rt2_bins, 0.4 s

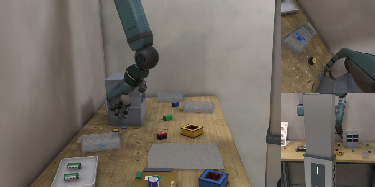R 436 -56 61, 5 -30 -95, 97 25 -3, 0, tips 15 38 124, 16 55 126, 6 43 74. Base. Camera -73 813 386, 43 -87 -24, -90 -43 -6

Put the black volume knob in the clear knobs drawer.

0 129 140 128 130 127 130 186 128 111 128 127 146 128 128 128 128 128 128 128
